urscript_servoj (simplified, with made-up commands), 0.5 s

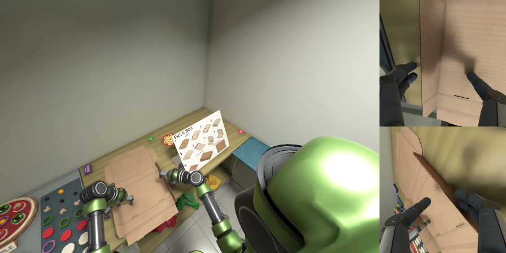R joints 8 -15 110 71 -49 102, 520 -146 924, 53 35 -77, -56 -54 -63, 49, tips 0 -32 145, 12 31 146, -12 37 147. L joints -9 11 95 29 -99 105, 520 121 890, 1 19 -98, 0 -98 -19, 97, tips 0 57 146, 12 -58 147, -12 -58 146. Torso joints 686. Base. Head -33 41. Camera 97 -46 1700, 63 -41 -66, -54 -84 0
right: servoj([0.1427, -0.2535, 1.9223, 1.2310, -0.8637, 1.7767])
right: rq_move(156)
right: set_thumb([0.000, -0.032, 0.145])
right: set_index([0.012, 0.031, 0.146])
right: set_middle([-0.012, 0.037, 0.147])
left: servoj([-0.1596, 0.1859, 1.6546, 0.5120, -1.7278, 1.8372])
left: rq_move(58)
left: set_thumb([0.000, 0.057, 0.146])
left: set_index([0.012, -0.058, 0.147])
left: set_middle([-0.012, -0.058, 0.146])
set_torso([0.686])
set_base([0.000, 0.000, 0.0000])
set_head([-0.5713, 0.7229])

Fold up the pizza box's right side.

right: servoj([0.0085, -0.2545, 1.9167, 1.1808, -0.7354, 1.8408])
right: rq_move(176)
right: set_thumb([0.000, -0.033, 0.145])
right: set_index([0.012, 0.032, 0.146])
right: set_middle([-0.012, 0.017, 0.143])
left: servoj([-0.1874, 0.1859, 1.6173, 0.4495, -1.6979, 1.8488])
left: rq_move(33)
left: set_thumb([0.000, 0.068, 0.145])
set_torso([0.684])
set_base([0.000, 0.000, 0.0007])
